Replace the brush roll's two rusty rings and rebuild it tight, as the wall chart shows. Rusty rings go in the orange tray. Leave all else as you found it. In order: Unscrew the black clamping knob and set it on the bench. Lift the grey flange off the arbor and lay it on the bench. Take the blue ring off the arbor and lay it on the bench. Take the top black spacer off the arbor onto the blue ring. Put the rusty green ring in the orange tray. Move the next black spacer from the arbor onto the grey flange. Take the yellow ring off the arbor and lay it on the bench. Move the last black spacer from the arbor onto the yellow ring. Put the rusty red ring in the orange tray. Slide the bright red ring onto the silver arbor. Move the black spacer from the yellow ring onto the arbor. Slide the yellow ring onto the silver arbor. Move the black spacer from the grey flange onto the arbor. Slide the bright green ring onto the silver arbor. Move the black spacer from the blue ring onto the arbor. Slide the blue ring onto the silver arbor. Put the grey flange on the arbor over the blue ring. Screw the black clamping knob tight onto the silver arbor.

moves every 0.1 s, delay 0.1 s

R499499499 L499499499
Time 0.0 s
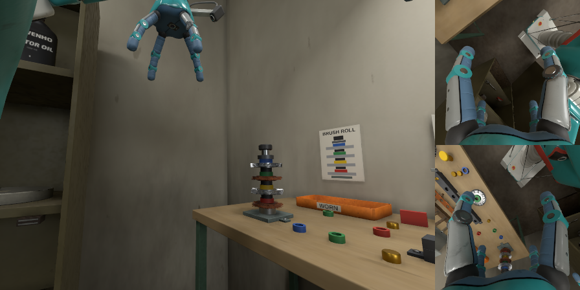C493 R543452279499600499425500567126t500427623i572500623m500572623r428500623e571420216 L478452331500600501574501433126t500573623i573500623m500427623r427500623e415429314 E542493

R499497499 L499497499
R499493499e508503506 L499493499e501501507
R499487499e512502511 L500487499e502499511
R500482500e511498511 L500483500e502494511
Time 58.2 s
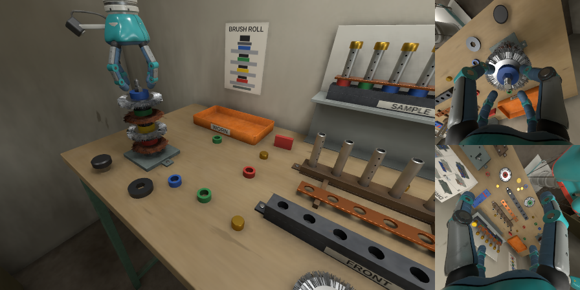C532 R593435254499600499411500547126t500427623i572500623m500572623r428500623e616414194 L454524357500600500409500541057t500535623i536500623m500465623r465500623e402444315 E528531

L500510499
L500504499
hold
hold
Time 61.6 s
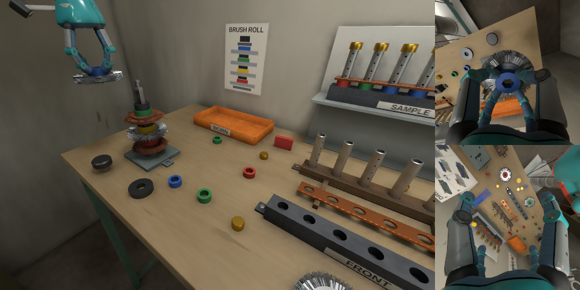C532 R593435254499600499412500547126t500427623i572500623m500572623r428500623e616414193 L429518361500600500402501520035t500525622i525500621m500477622r476500622e389443306 E528531

L471554504500486501500e501515506
L478557503501487501500e507517511
L485558502501488500500e509521513
L490557501500489500500e512525515
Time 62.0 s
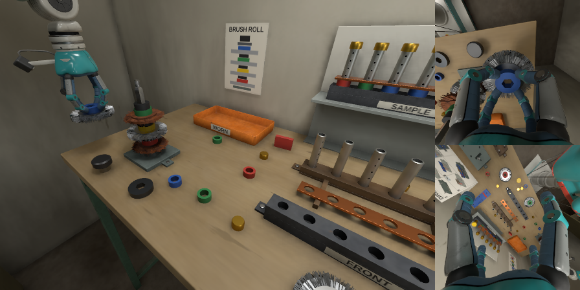C532 R593435254499600499412500547126t500427623i572500623m500572623r428500623e616414193 L418542363500600500400500501035t500525622i525500621m500477622r476500622e389449308 E528531

L494552500500491500500e514525515
L497541499501495500500
L499529499501498500500
L500517499
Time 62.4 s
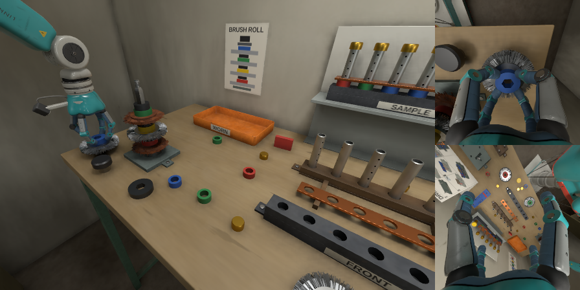C532 R593435254499600499412500547126t500427623i572500623m500572623r428500623e616414193 L415564363500600500400500491035t500525622i525500621m500477622r476500622e394460314 E528531

L500510499
L500504499
hold
hold
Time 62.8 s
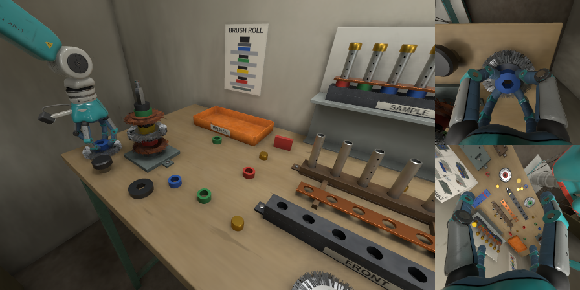C532 R593435253499600499412500547126t500427623i572500623m500572623r428500623e616415194 L416567364500600501400500490035t500525622i525500621m500477622r476500621e395464316 E528531

Lt500492497i490499497m500515493r512499496
L498503498t500497499i496500499m500506498r504500499
Lt500501500i501500500m500499500r499500500
Lt500502500i502500500m500498500r498500500
Lt500502500i502500500m500498500r498500500
L499498498
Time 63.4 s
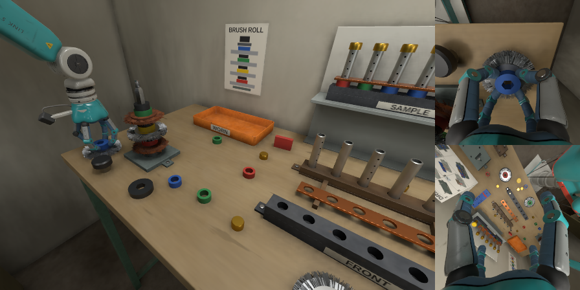C532 R593435254499600499412500547126t500427623i572500623m500572623r428500623e616415194 L416567364500600501400500490038t500527622i527500621m500476622r474500622e395464316 E528531

L499489498
L500475499500501500500t500501500i499500500
L502458500500504500500t500499500
L505445500500507500500t500501501i501500501m500496501r498500501
